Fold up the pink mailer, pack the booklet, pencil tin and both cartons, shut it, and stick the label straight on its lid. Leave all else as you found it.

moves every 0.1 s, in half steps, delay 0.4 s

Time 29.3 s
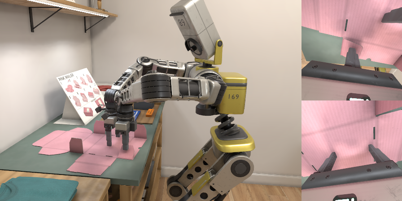C514 R458619540499600500523500597099e491537598 L476615506500600500524500597000e503536444

hold
L496468486
L493432471
L488416457e542466467
L493424451
L524456458
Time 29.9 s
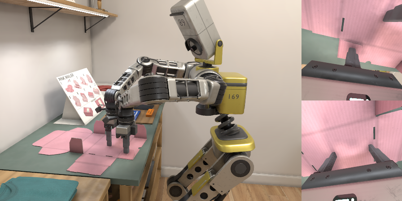C514 R458619540499600500523500597099e491537598 L476617506500600500524500597000e504536444

L555494470
R500520500 L557522477
R500524500 L545540482
R500530500 L529562490
R502534501 L511572496e492518504
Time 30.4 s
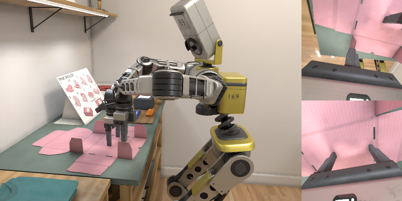C514 R458619540499600500523500597099e491537598 L478600495499600500524500597000e516532433

L486548502
L467514507
L468494508
L475484506
L472476503
